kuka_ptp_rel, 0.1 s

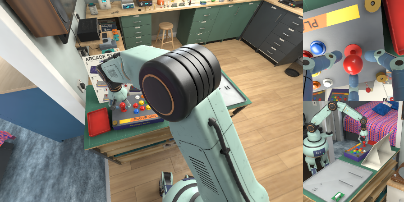R joints -48 38 83 -6 55 -13, 372 432 110, 0 0 -100, 43 90 0, 44, tips 0 -30 146, 26 15 147, -26 15 146. Torso joints 284. Base. Camera 43 219 673, 56 7 -83, 13 -99 0

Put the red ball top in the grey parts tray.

PTP_REL {A1 -0.06, A2 -0.07, A3 0.12, A4 -0.12, A5 -0.12, A6 12.79}
GRIP(44.8)
